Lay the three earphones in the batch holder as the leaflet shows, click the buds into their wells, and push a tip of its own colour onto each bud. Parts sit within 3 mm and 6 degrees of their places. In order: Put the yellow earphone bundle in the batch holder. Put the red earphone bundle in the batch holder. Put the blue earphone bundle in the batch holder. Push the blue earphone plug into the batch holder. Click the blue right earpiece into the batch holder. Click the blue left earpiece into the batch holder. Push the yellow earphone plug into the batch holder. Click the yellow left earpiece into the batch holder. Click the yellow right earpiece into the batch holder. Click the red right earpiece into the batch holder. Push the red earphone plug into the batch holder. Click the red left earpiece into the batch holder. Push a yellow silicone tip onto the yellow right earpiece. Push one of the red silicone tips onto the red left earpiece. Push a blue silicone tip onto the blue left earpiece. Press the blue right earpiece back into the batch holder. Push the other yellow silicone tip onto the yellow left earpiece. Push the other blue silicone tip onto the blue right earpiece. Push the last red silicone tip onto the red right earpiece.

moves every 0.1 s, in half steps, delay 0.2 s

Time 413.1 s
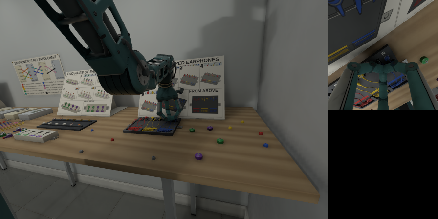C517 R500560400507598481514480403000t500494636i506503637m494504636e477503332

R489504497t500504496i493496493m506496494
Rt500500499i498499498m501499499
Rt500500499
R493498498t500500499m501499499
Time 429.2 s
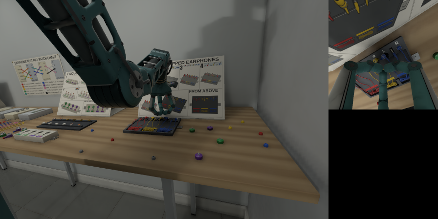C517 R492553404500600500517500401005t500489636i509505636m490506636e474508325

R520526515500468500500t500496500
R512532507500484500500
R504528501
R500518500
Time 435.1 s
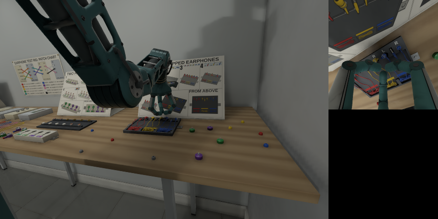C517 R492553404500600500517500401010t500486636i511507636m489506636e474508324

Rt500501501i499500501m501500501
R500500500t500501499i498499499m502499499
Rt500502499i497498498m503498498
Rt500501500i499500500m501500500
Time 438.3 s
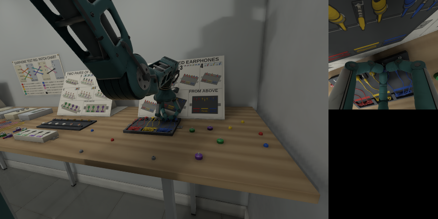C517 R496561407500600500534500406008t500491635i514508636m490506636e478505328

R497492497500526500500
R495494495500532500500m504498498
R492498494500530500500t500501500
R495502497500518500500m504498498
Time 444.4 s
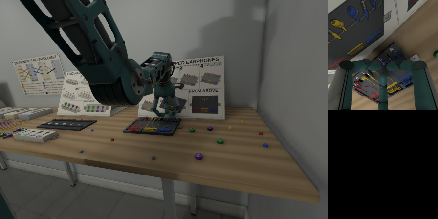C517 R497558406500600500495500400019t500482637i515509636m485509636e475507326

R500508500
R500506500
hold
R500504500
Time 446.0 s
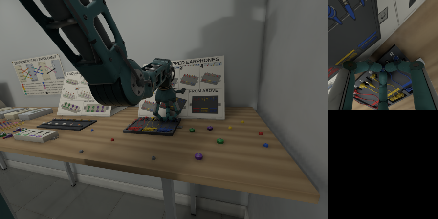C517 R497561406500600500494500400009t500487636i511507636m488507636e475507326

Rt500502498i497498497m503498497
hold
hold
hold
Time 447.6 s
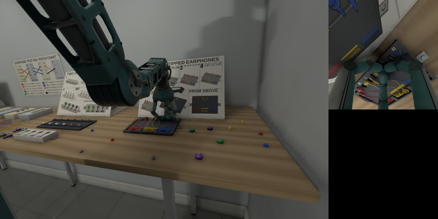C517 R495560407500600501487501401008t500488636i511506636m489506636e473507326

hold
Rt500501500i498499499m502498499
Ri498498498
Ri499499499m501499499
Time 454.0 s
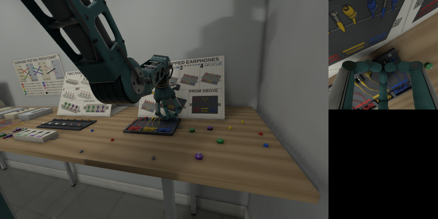C517 R499557404512599497520494402010t500487636i511507637m488507638e475506327

R478494493504500515500m502499498
hold
hold
hold
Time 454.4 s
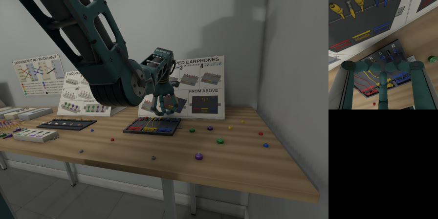C517 R495553403500600500520500402013t500485637i512507637m487508637e476507325

hold
hold
R499498521500484500500t500505500i495497500m504498500
R499500537500470500500
R500516531502464501500t500505500m504498500
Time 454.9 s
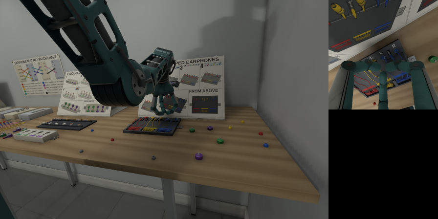C517 R494553403500600500521500402012t500485637i512507637m487507636e476507325

R501536512502468501500t500505500i495497500m504497500
R500538500500480500500t500505500m504497500
R500524498t500505500m505497500
R501514498t500503497i496498496m504498497
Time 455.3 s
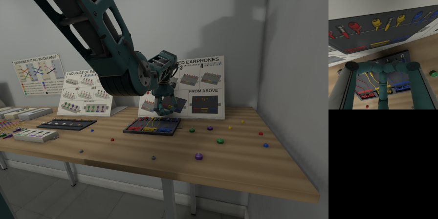C517 R494557409500600500542500409001t500491637i507504637m492505637e478503331

R502508500t500504497i494497496m504497497
R504504499t500504497
R503502497
R505500497m504498497
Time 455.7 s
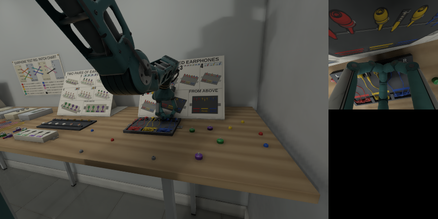C517 R495560409500600500545500411000t500492638i507504637m493504637e479503331

R505498497
R507496496m503498497
R507496496i496498497
R507498496
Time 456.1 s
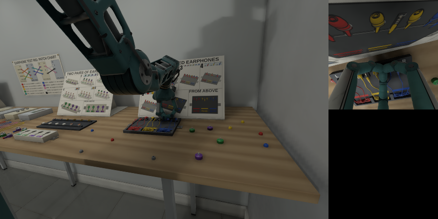C517 R495560409500600500545500411000t500492638i506503638m494504637e479503331

R507498496t500503497m503499498
Ri497498497
Rm502499498
hold
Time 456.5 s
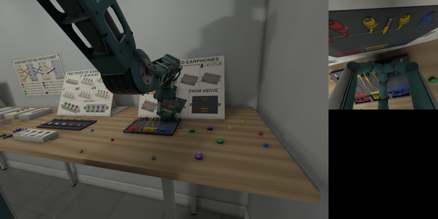C517 R496559408500600500545500411000t500492638i506503637m494504637e480503331

Rt500503498
Ri498499498
Rt500502498m501499498
hold
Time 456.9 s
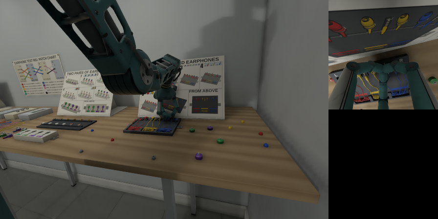C517 R496559408500600500545500411000t500492637i506503637m493504636e480503331

hold
hold
R506492490i498499498
R506486482
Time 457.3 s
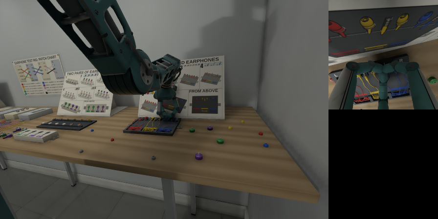C517 R496559408500600500545500411000t500492637i506503636m493504636e480503331

R504496484
R500512494m501499499
R500514498
Ri498499499
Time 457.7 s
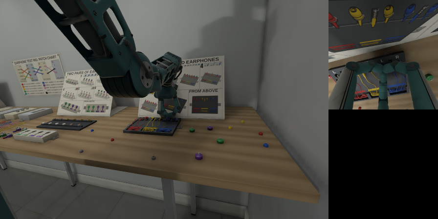C517 R497558406500600500545500411000t500492636i506504636m493504636e479504329

Rt500501499
hold
hold
hold
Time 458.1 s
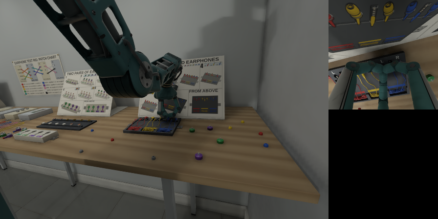C517 R497558406500600501545500411000t500492636i506504635m493504635e480504329

Rm501500500
hold
R500514498
R500520498
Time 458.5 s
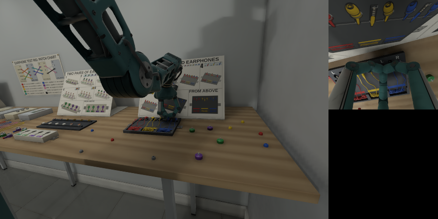C517 R497558406500600501545500411000t500492636i506504635m493504634e480504329

R500524498
R501526496
hold
hold
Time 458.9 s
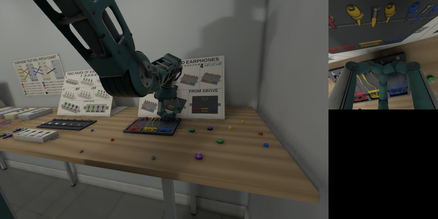C517 R497559406500600501545501411000t500492635i507504634m493504634e480504329

R500518492
R500510492
R500504492
R500498492
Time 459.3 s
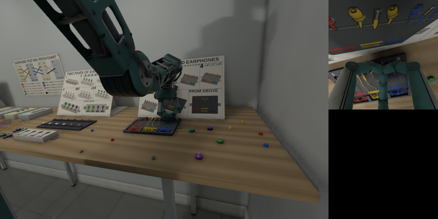C517 R497559406501600501545501411000t500492635i507504634m493504633e480504329

R500498494i499499500
hold
hold
hold
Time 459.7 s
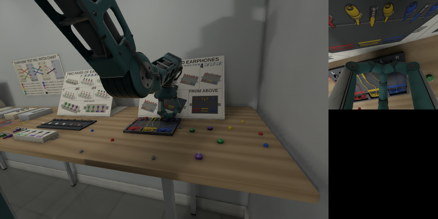C517 R497558406500600500545500411000t500492636i506504635m493504635e480504329

hold
hold
hold
R500506500
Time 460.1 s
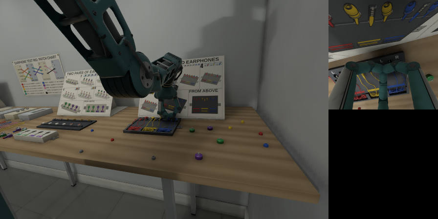C517 R497558406500600500545500411000t500492636i507504635m493504635e480504329

R500510500
R500510498
hold
Ri498499500
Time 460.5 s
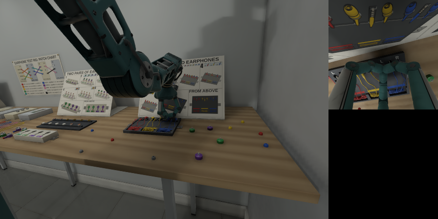C517 R497558406500600500545500411000t500492636i507504635m493504634e480504329

hold
hold
R500514498
R498520499
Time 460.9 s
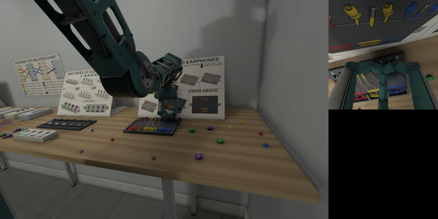C517 R497558406500600501545500411000t500492636i507504635m493504634e480504329

R499528496
R499534494
Rt500502500
hold
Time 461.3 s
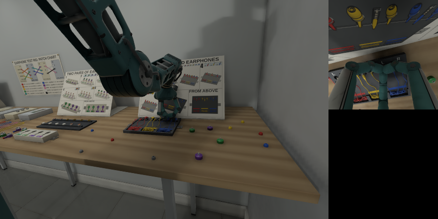C517 R497559406500600501545501411000t500492635i507504634m493504633e480504329

R501518489
R503502489
R503494489
R503490489
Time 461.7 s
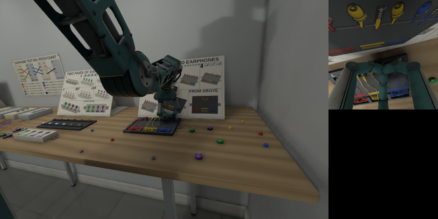C517 R497560407500600501545500411000t500492636i507504634m493504634e479504330

hold
R505496488
Rm502499499
hold
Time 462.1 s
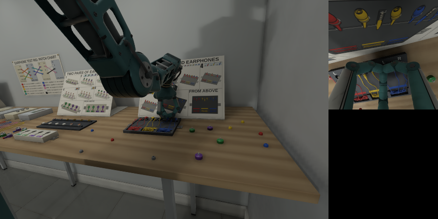C517 R497558407500600500545500411000t500492636i507504636m493504635e479504329

hold
R504506491
R504510491
R504510491
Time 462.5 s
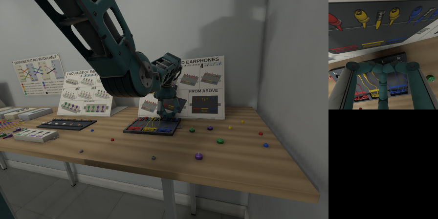C517 R497558407500600501545500411000t500492636i506504636m493504635e479504329

hold
hold
hold
hold
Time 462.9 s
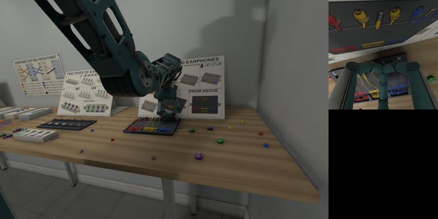C517 R497558407500600501545501411000t500492636i507504636m493504635e479504330

R503508489
R503506489t500501499i499500499m501499500
R503504489t500496500i504502500m497502501
R503502489t500491500i509505501m493504501
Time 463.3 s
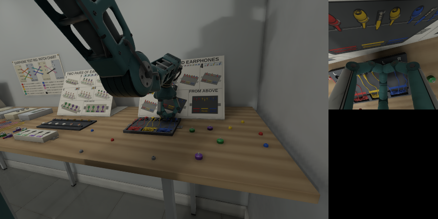C517 R497558407500600501545501411000t500492636i507504636m493504635e479504329

Rt500490500i510506501m492505502
R503498495t500494500i509505502
R500492502t500498500i503502501
R501490504t500501500m499500500
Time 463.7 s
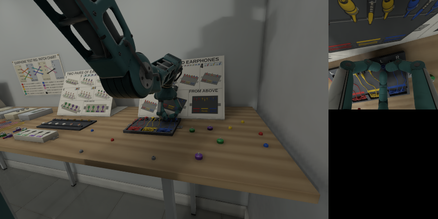C517 R497559405500600500545500411017t500483636i514508636m486508636e479504329

R500490502i499499500m501500500
R500492500
Ri498499500
R500498498
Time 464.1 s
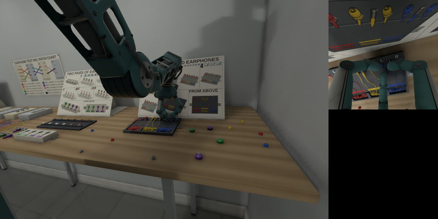C517 R497557406500600500545500411018t500483636i516509637m485509637e480504329

Rt500501500
hold
R500502502500488500500i499499499m501499499
R500506502500466500500t500502498i495497497m505497497
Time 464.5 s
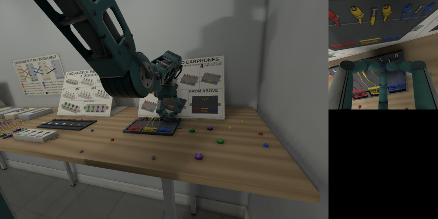C517 R497557405500600500545500411017t500484636i514508637m485508637e479504329

R500512500500456500500t500501500i498499499m502499499
R500516500500466500500t500503499i496498498m503498498
R500514500500480502500t500500501i502501501m498501501
Rm498501502
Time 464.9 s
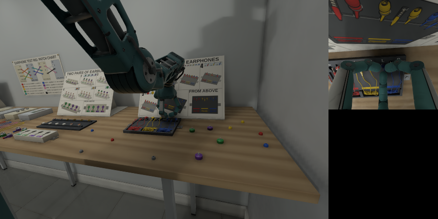C517 R497558405500600500564500423011t500485635i512507635m488507635e481502331

Rm498501502
hold
hold
Rt500505500i496498500m504498500
hold
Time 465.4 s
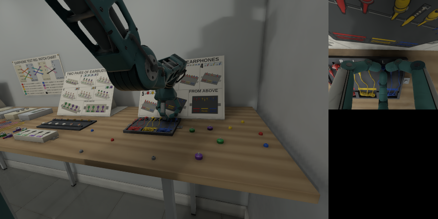C517 R497560406499600500568501426014t500485636i513508636m487508636e482501332

Rt500505500i496498500m504497500
Rt500504500i496498500m504497500
Rt500502500i496498500m502499500
R500502500t500500499i499500500m501499499
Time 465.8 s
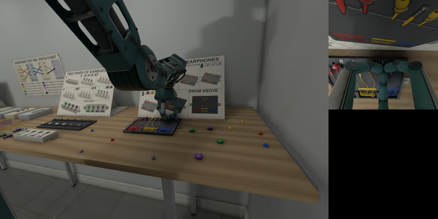C517 R497560406499600500568501426005t500490636i509505636m490506637e482501332

Rt500502497i497498497m504498496
Rt500503497i496498496m505497495
hold
Rt500503499m504497497
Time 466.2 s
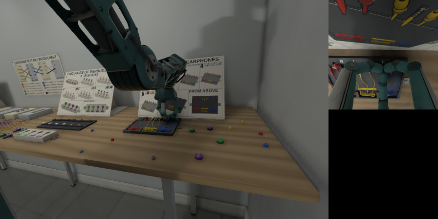C517 R497560406499600500568501426003t500491636i509505636m491505637e482501332

hold
Ri497498498
hold
hold
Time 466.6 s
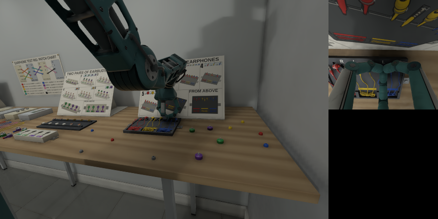C517 R497560406499600500568501426002t500491636i508504635m492505635e482501332

R500504500500514500500m503498499
R500506500500528500500
R500508500500536500500
R500510500500534500500
R500510500500522500500
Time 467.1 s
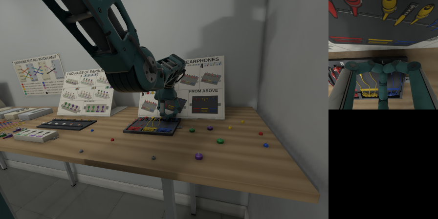C517 R497560406499600501560501420002t500491636i508504635m492505636e481502331

hold
hold
R501506498t500502499m502499499
R501504498t500501500i499500500m501499500
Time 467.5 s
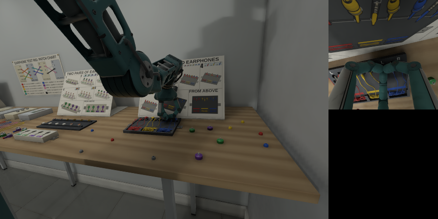C517 R497560406499600501547501412001t500491636i508504635m492505635e480504329

Rt500499500i501500500m499500500
Rt500498500i501501500m499501500
Rt500497500i502501500m498501500
Ri502501500m498501500
